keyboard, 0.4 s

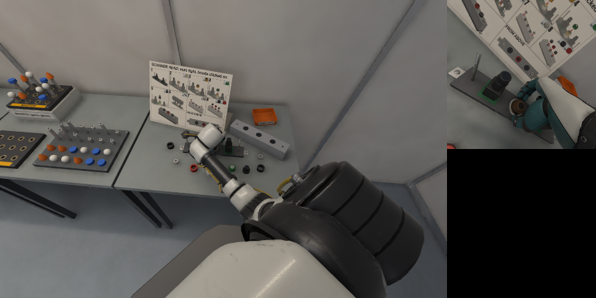R -47 686 535, 1 100 0, 10 0 100, 41, tips 15 19 124, 24 75 125, 6 75 125, -10 40 66, -22 39 59. Base. Head -41 53. Camera 1539, 0 80 60, 100 0 0

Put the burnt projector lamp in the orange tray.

> f1 x6 thumb -1 5 0 index 0 -5 0 middle 0 -4 0
